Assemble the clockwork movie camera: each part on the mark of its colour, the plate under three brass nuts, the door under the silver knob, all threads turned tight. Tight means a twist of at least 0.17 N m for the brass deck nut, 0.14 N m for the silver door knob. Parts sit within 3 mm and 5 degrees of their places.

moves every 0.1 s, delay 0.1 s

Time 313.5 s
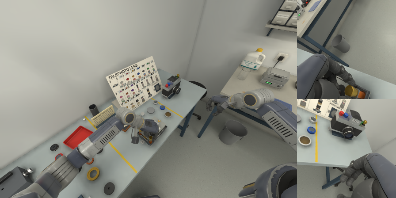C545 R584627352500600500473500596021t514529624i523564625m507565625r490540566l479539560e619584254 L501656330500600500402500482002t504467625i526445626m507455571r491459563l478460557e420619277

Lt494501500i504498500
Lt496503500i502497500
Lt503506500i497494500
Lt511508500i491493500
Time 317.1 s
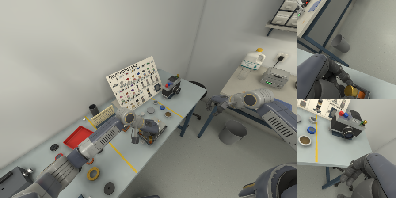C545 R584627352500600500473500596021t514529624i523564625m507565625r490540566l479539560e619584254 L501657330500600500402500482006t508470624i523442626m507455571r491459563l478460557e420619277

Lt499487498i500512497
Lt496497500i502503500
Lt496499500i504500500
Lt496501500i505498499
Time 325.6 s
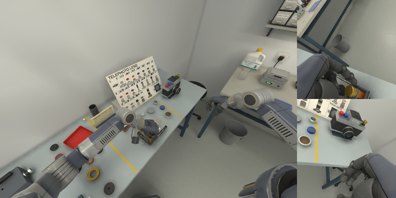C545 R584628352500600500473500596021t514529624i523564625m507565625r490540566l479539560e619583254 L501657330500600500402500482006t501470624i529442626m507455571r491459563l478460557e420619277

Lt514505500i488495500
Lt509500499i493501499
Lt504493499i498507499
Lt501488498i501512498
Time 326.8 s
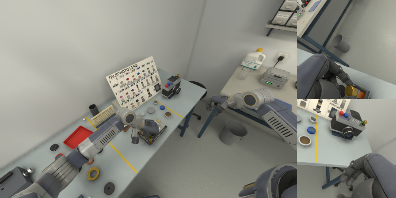C545 R584627352500600500473500596021t514529624i523564625m507565625r490540566l479539560e619584254 L501657330500600500402500482007t509470625i521442626m507455571r491459563l478460557e420619277

Li501512496
Lt497497500i502502500
Lt496499500i503499500
Lt495501500i504498500
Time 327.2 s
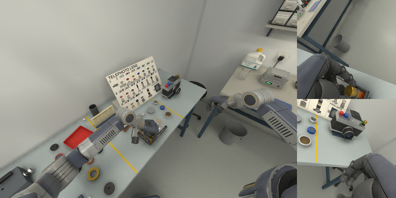C545 R584627352500600500473500596021t514529624i523564625m507565625r490540566l479539560e619584254 L501657330500600500402500482002t503467625i527445626m507455571r491459563l478460557e420619277

Lt498503500i501496500
Lt505506500i496494500
Lt511508500i489493500
Lt514506500i487494500
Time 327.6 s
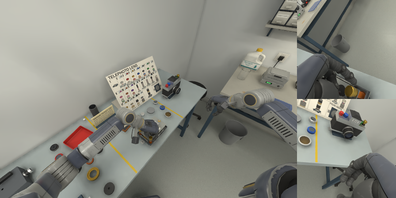C545 R584628352500600500473500596021t514529624i523564625m507565625r490540566l479539560e619583254 L501657330500600500402500482009t503471625i527440626m507455571r491459563l478460557e420619277

L499500499t511502499i491498499
Lt506496499i496505499
Lt502490498i500510498
Lt501488498i501512498
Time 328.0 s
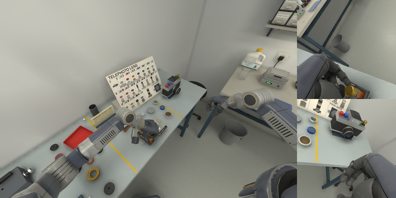C545 R584627352500600500473500596021t514529624i523564625m507565625r490540566l479539560e619584254 L501657330500600500402500482013t516474624i516438625m507455571r491459563l478460557e420619277

Lt498490498
Li502510497
Lt497490498i503510497
Lt496489498i504511497
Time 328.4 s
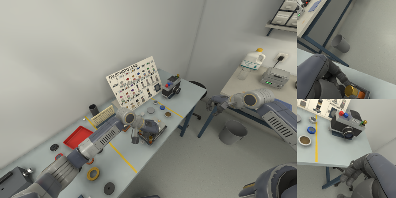C545 R584627352500600500473500596021t514529624i523564625m507565625r490540566l479539560e619584254 L501657330500600500402500482009t515472624i516441626m507455571r491459563l478460557e420619277

Lt496488498i505511497
Lt496487498i504512497
Lt498487498i503512497
Lt500487498i501512497
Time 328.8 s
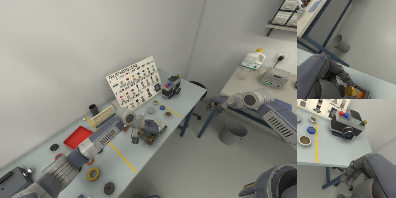C545 R584627352500600500473500596021t514529624i523564625m507565625r490540566l479539560e619584254 L501657330500600500402500482006t508470624i522442626m507455571r491459563l478460557e420619277

Lt501487498
Lt496498500i502501500
Lt495501500i504498500
Lt496503500i503497500
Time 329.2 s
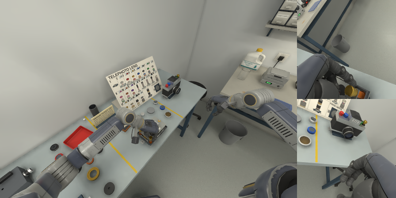C545 R584627352500600500473500596021t514529624i523564625m507565625r490540566l479539560e619584254 L501657330500600500402500482001t503466624i527445626m507455571r491459563l478460557e420619277

Lt502505500i499495500
Lt509507500i492493500
Lt514507500i487493500
Lt513504500i489497500
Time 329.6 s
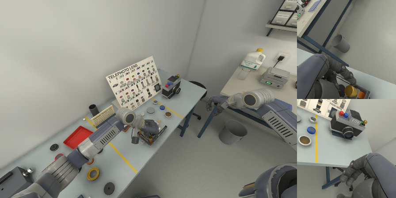C545 R584627352500600500473500596021t514529624i523564625m507565625r490540566l479539560e619583254 L501657330500600500402500482011t506472625i524439626m507455571r491459563l478460557e420619277

Lt508499499i494502499
Lt503492498i499508498
Lt501488498i501512498
Lt498490499i501511498
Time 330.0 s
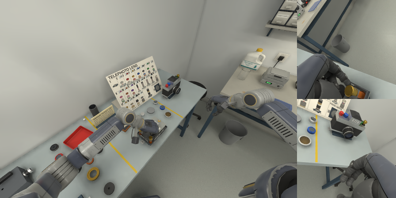C545 R584627352500600500473500596021t514529624i523564625m507565625r490540566l479539560e619584254 L501657330500600500402500482010t516472624i516440626m507455571r491459563l478460557e420619277

hold
Lt497490498i502510497
Lt497489497i504510496
Lt496488497i505511496
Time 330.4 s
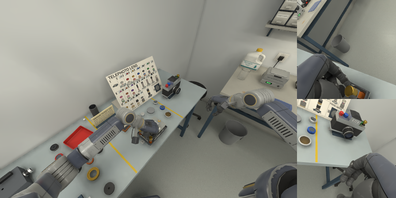C545 R584627352500600500473500596021t514529624i523564625m507565625r490540566l479539560e619584254 L501657330500600500402500482009t514472625i516441626m507455571r491459563l478460557e420619277

Lt496488498i504511497
Lt497487498i503512497
Lt499487498i502512497
Lt500487498i501512496
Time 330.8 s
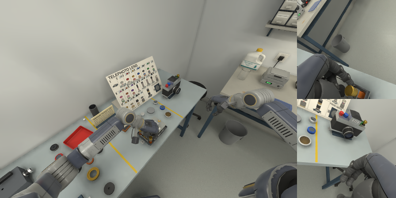C545 R584628352500600500473500596021t514529624i523564625m507565625r490540566l479539560e619584254 L501657330500600500402500482005t507469625i524443626m507455571r491459563l478460557e420619277

Lt496497500i502503500
Lt495500500i503499500
Lt495502500i503498500
Lt500504500i501496500
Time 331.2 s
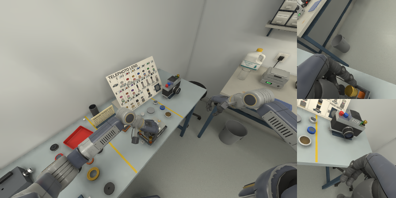C545 R584627352500600500473500596021t514529624i523564625m507565625r490540566l479539560e619584254 L501657330500600500402500482002t501467624i528445626m507455571r491459563l478460557e420619277

Lt506507500i495493500
Lt513508500i489493500
Lt514506500i487495500
Lt510501499i492500499
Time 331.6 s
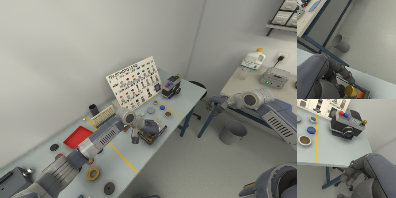C545 R584627352500600500473500596021t514529624i523564625m507565625r490540566l479539560e619584254 L501657330500600500402500482013t509474625i521437626m507455571r491459563l478460557e420619277

Lt505494499i497506499
Lt501489498i500511498
Lt500488498i501511498
Lt498490498i502510497
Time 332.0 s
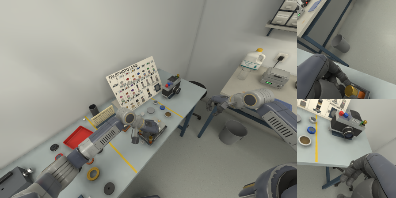C545 R584627352500600500473500596021t514529624i523564625m507565625r490540566l479539560e619584254 L501657330500600500402500482009t516472624i515440626m507455571r491459563l478460557e420619277

Lt497490498i502510497
Lt497490498i503510497
Lt496489498i504511497
Lt496488498i505511497
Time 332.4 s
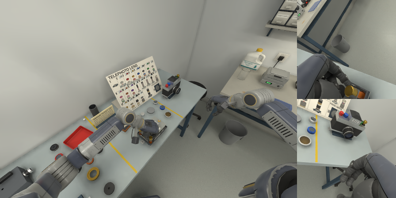C545 R584627352500600500473500596021t514529624i523564625m507565625r490540566l479539560e619584254 L501657330500600500402500482009t514472624i517441626m507455571r491459563l478460557e420619277

Lt496487498i504512497
Lt497487498i502512497
Lt499487498i500512497
Lt501487498
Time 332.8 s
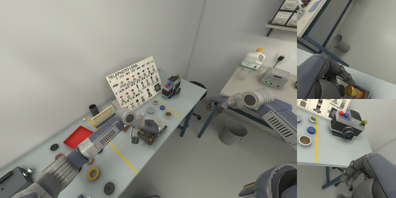C545 R584627352500600500473500596021t514529624i523564625m507565625r490540566l479539560e619584254 L501657330500600500402500482004t506469625i525444626m507455571r491459563l478460557e420619277

Lt496498500i503500500
Lt495501500i505498500
Lt497503500i503497500
Lt503506500i498494500
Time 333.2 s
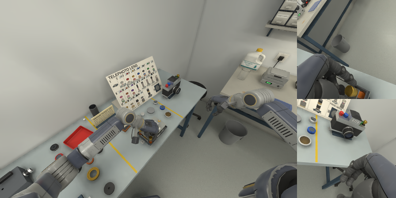C545 R584628352500600500473500596021t514529624i523564625m507565625r490540566l479539560e619584254 L501657330500600500402500482003t501467625i529444626m507455571r491459563l478460557e420619277

Lt510508500i491493500
Lt514507500i486493500
Lt511503499i489497499
Lt507497499i495503499
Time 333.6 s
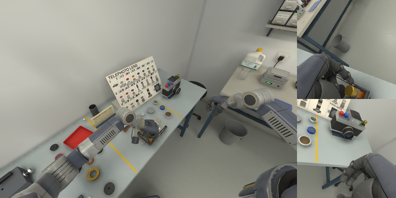C545 R584627352500600500473500596021t514529624i523564625m507565625r490540566l479539560e619584254 L501657330500600500402500482015t512475625i518436626m507455571r491459563l478460557e420619277

Lt503491498i500510498
Lt501488498i501512498
Lt498490499i501511498
hold
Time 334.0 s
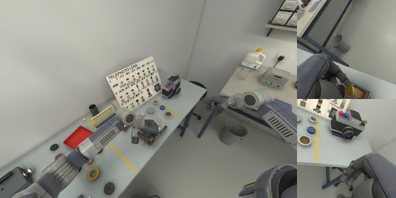C545 R584628352500600500473500596021t514529624i523564625m507565625r490540566l479539560e619583254 L501657330500600500402500482009t516472624i516440626m507455571r491459563l478460557e420619277

Lt497490498i503510497
Lt497489498i504510497
Lt496488497i505511496
Lt496487498i504511497
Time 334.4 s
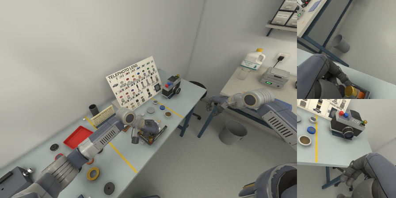C545 R584627352500600500473500596021t514529624i523564625m507565625r490540566l479539560e619584254 L501657330500600500402500482008t512471625i519441626m507455571r491459563l478460557e420619277

Lt497487498i503512497
Lt499487498i501512497
Lt501487498i500512496
Lt497498500i503502500
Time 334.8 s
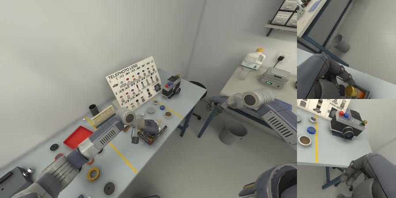C545 R584627352500600500473500596021t514529624i523564625m507565625r490540566l479539560e619584254 L501657330500600500402500482003t505468624i525444626m507455571r491459563l478460557e420619277

Lt495500500i504499500
Lt495502500i503498500
Lt500505500i499495500
Lt507507500i493493500
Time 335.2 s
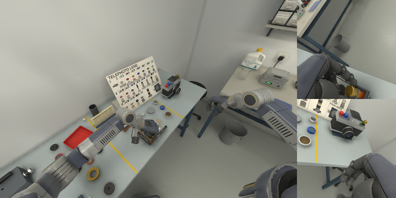C545 R584628352500600500473500596021t514529624i523564625m507565625r490540566l479539560e619583254 L501657330500600500402500482003t500467625i529444626m507455571r491459563l478460557e420619277

Lt514507500i488493500
Lt514505500i488495500
Lt509500499i493501499
Lt504493499i498507499
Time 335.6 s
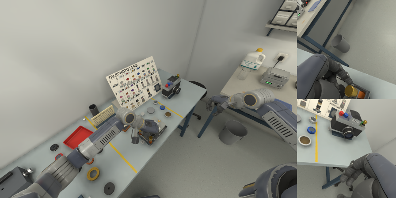C545 R584627352500600500473500596021t514529624i523564625m507565625r490540566l479539560e619584254 L501657330500600500402500482014t512475625i518437626m507455571r491459563l478460557e420619277

Lt501489498i501512498
Lt498489498i501511498
hold
Lt498490498i502510497
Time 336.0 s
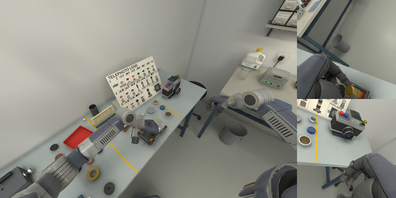C545 R584627352500600500473500596021t514529624i523564625m507565625r490540566l479539560e619584254 L501657330500600500402500482009t515472624i515441626m507455571r491459563l478460557e420619277

L499500499t497490498i503510497
Lt496489498i504511497
Lt496488498i505511497
Lt497487498i505512497
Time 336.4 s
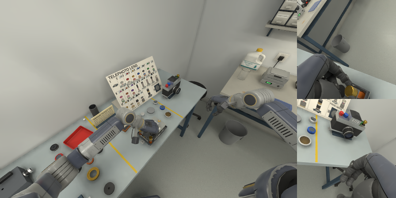C545 R584627352500600500473500596021t514529624i523564625m507565625r490540566l479539560e619584254 L501657330500600500402500482008t510471625i520441626m507455571r491459563l478460557e420619277

Lt498486498i503512496
Li501512496
Lt497497500i502502500
Lt496500500i503500500
